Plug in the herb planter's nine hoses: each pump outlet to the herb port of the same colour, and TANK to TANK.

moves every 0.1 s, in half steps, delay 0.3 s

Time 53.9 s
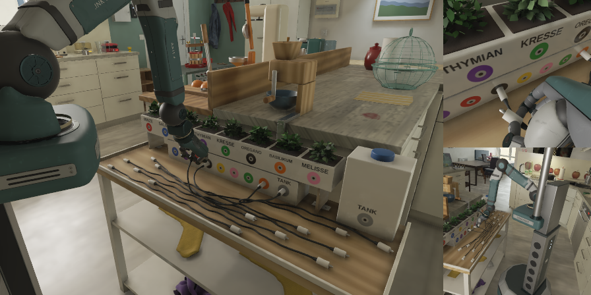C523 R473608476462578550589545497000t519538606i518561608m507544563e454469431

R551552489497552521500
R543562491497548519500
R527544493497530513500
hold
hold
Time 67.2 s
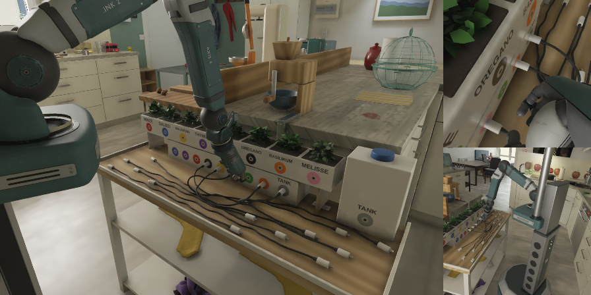C523 R505610460482574564564559450013t516527606i517567608m506543571e472473420

R513496453485448475500
R513498453483448475500
R511498454482448476500
R511498454481448474500
R511500454481450474500
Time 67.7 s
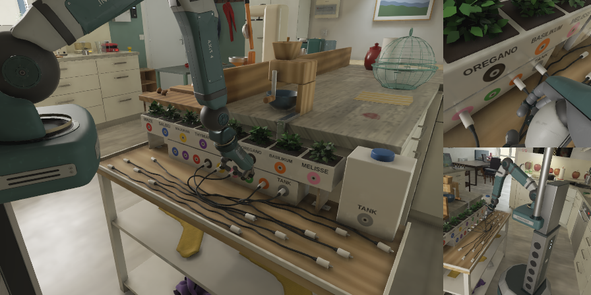C523 R507607448473586543591537483013t517527606i517567608m506543574e474468413

R511500454479450474500
R509500454477450475500
R509498454477452475500
R508500457475452475500
R508502457475452473500
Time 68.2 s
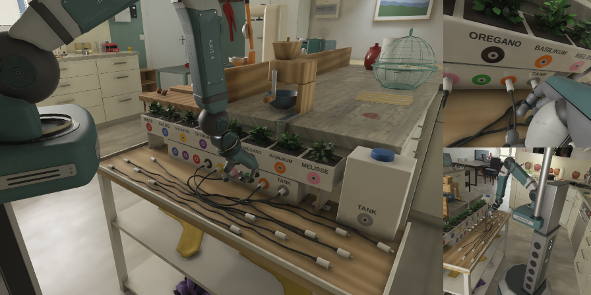C523 R510607435481597515596516523013t517527606i517567608m506543574e476467407

R506508459473452474500
R505514464473452474500
R505522470471454476500
R504530474471454476500
R506534476471454474500
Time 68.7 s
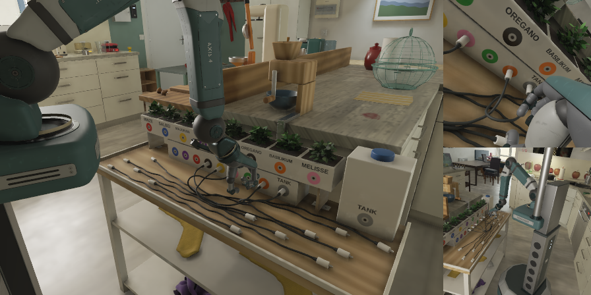C523 R513609422506599486577504563013t517527606i517567608m506543574e480468403

R505534478473456476500
R502520485482472484500
R500508494
hold
hold
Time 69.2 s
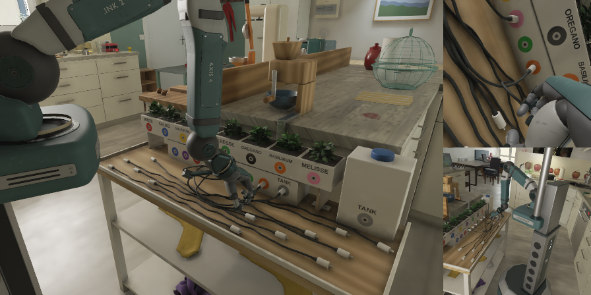C523 R515616416532590471552509585013t517527606i517567608m506543574e484475404

R503520505504500491500
R508540508508498484500
R508544508506498484500
R506536509504498491500i500499500
R504528507503498495500
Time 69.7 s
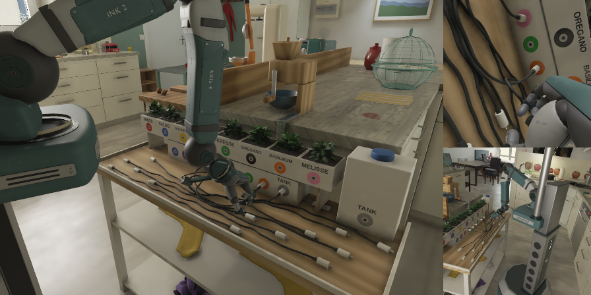C523 R516620417539588473550504587013t517527606i517567608m506543574e487483406

R503522505
R503514503
hold
hold
Ri500501501
